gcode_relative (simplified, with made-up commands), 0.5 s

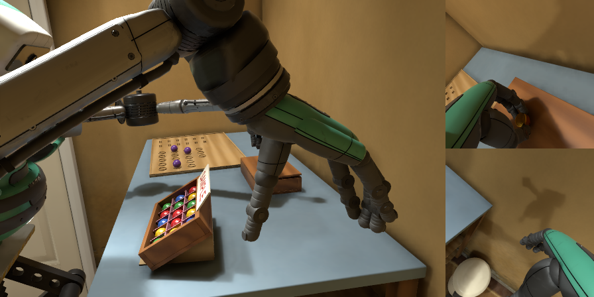R 520 -377 216, 0 0 -100, 100 0 0, 96, tips 15 -12 123, 21 106 124, 4 106 125, -13 107 122, -28 104 102. L 711 230 71, 5 2 -100, -54 -84 -4, 15, tips 15 -32 124, 24 -62 125, 5 -62 125, -11 -43 56, -22 -42 51. Base. Camera 379 -637 377, 21 94 -28, 97 -23 -5

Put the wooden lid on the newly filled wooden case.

T2 G91 G1 X0.7 Y-0.2 Z-1.8 A0.2 B0.6 C0.0 S0.3
